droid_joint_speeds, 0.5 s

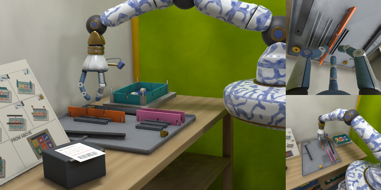R joints -9 62 19 54 -7 64 -68, 647 220 890, -1 18 -98, 1 98 18, 28, tips 0 -22 146, 19 11 147, -19 11 147. Torso joints 538. Base. Camera -255 1605 1286, 44 -86 -24, -89 -45 -4

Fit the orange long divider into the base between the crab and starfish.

[-0.01, 0.03, 0.00, 0.01, -0.01, -0.04, 0.00, 0.75, 0.000, -0.008, 0.000, 0.006, 0.003, 0.000, -0.006, 0.003, 0.001, 0.000, 0.000, 0.000, 0.000]
